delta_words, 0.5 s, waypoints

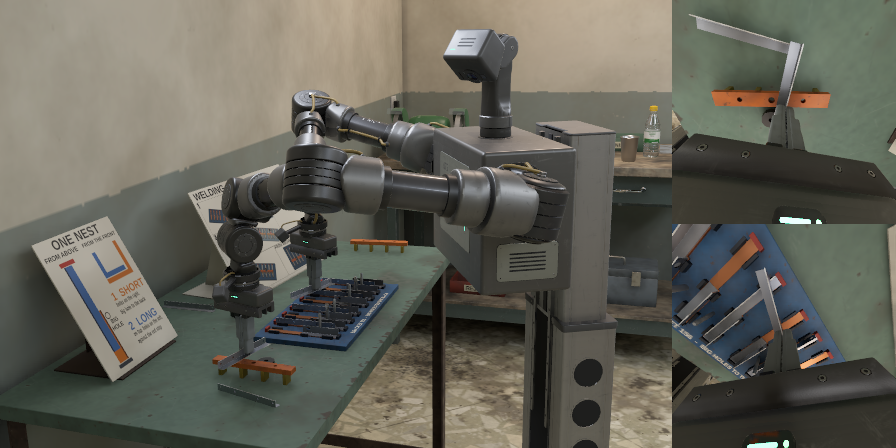R -69 595 1795, 0 100 0, -74 0 67, 0. L -190 594 1427, 0 100 0, -83 0 56, 0. Base. Camera 655, -1 24 97, 100 3 0

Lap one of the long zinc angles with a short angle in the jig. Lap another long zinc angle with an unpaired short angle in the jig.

R right 1 away 2 ccw 1 L right 1 up 1 away 4 ccw 1 B500500499
